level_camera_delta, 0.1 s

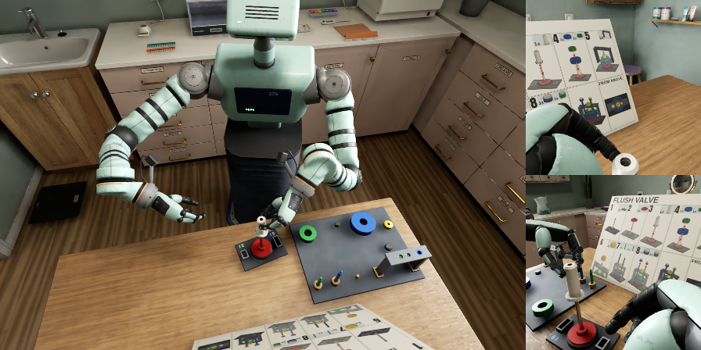R -160 604 391, 62 67 41, 56 0 -83, 18, tips 12 18 104, 13 60 105, 5 37 63. L 6 606 357, -70 71 1, 2 0 100, 8, tips 13 -24 104, 13 -53 105, 6 -38 53. Base. Camera 772, 1 77 64, 100 -1 0

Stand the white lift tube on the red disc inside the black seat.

R500500500500500500501t500500500i500500500m500500499 L500504500500500500492t501484495i502515495m500500500 B500500500
